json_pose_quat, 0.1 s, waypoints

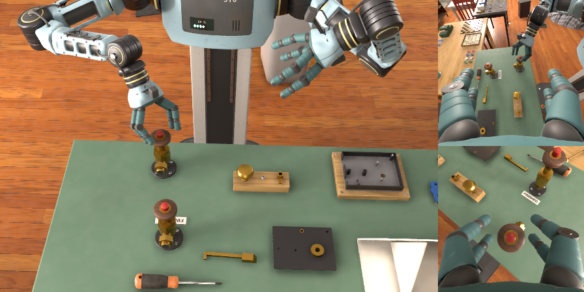R 442 -117 164, 45 41 -79, 65 -76 -2, 61, tips 19 -39 131, 19 39 131, -19 38 131, -19 -39 131. L 469 164 424, 6 -81 -59, -99 1 -11, 112, tips 19 66 131, 19 -66 131, -19 -66 131, -19 66 131. Base. Camera 1310 91 1159, -64 -4 -77, -8 100 1
{"right": {"position": [0.442, -0.117, 0.164], "rotation": [0.122, -0.888, -0.327, -0.299], "gripper": 0.061, "thumb": [0.019, -0.039, 0.131], "index": [0.019, 0.039, 0.131], "middle": [-0.019, 0.038, 0.131], "ring": [-0.019, -0.039, 0.131]}, "left": {"position": [0.469, 0.164, 0.424], "rotation": [0.286, 0.610, -0.650, 0.351], "gripper": 0.112, "thumb": [0.019, 0.066, 0.131], "index": [0.019, -0.066, 0.131], "middle": [-0.019, -0.066, 0.131], "ring": [-0.019, 0.066, 0.131]}, "base": [0.000, 0.000, 0.000]}

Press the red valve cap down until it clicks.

{"right": {"position": [0.441, -0.120, 0.161], "rotation": [0.061, -0.954, -0.246, -0.160], "index": [0.019, 0.039, 0.132], "middle": [-0.019, 0.039, 0.131], "ring": [-0.019, -0.039, 0.132]}, "left": {"position": [0.470, 0.164, 0.424]}}
